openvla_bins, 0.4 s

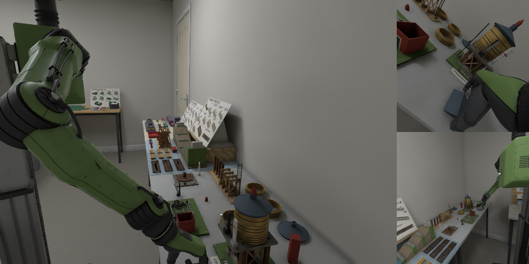R -24 364 548, 1 100 8, 96 -3 29, 50, tips 15 2 125, 15 91 126, 6 44 74, -10 41 66. Base. Camera 524, 3 -97 -26

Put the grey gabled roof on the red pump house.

128 134 129 127 128 126 122 128 131 128 128 126 128 128 128 128 128 128 128 128 128 128
